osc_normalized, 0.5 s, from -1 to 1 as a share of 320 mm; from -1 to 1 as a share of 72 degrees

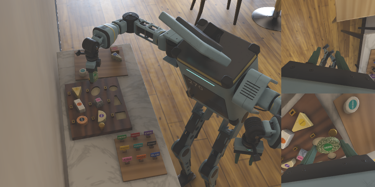R 375 -568 104, -1 -1 -100, -79 -61 1, 76. L 328 391 182, 0 0 -100, 59 -81 0, 48. Base. Camera 1306 750 1441, -52 -52 -68, -72 70 1

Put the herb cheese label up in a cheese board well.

[0.063, 0.100, -0.051, 0.003, -0.002, 0.017, -0.20, 0.000, 0.000, 0.000, 0.000, 0.000, 0.000, 0.13, 0.000, 0.000, 0.000]
